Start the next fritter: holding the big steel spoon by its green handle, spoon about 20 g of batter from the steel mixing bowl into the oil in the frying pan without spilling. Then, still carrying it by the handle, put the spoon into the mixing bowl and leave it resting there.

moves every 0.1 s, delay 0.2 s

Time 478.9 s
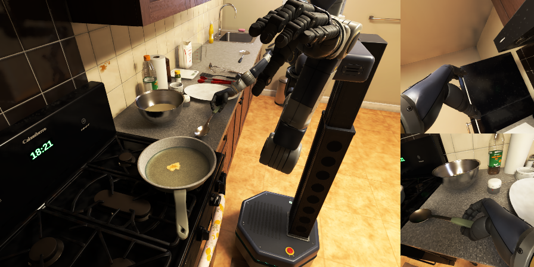C535 R523657529471570435409500540017t515531624i523564625m506563625r490543556l478542551e614604608 L524529328430547446518584551096t515512623i521394624m504394625r487393622l472396602e556603370

R493493504
R497496502
hold
hold
hold
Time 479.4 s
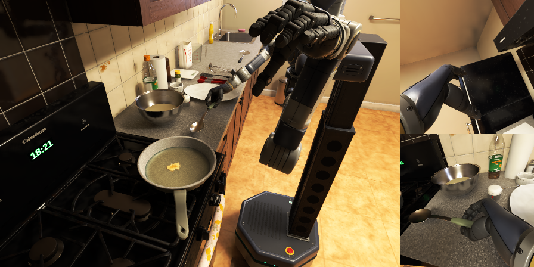C535 R517653531471570435409500540016t516532624i523563625m506562625r490543556l478542551e608597608 L524529328430547446518584551096t515512623i521394624m504394625r487393622l472396602e556603370

hold
hold
R501500500
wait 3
Re501502500
Re507514499
Re512523498
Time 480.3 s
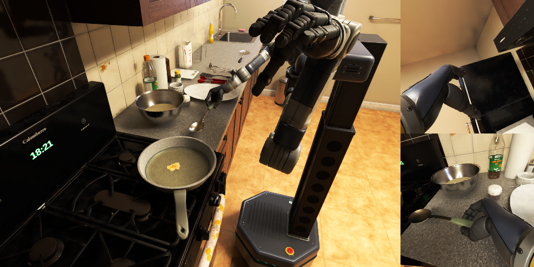C535 R517654531471570435409500541016t516532624i523563625m506562625r490543556l478542551e608597608 L524529328430547446518584551096t515512623i521394624m504394625r487393622l472396602e556603370

Re512526496
R502500501e513527494
Re513529492
Re512531489
Re512532487
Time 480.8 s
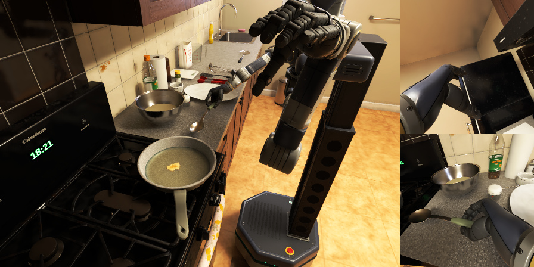C535 R517654531471570435409500541016t516532624i523563625m506562625r490543556l478542551e614609607 L524528328430547446518584551096t515512623i521394624m504394625r487393622l472396602e556603370

Re511532485
Re511533482
R501497500e508528483
R502493500e502513491
R502487501
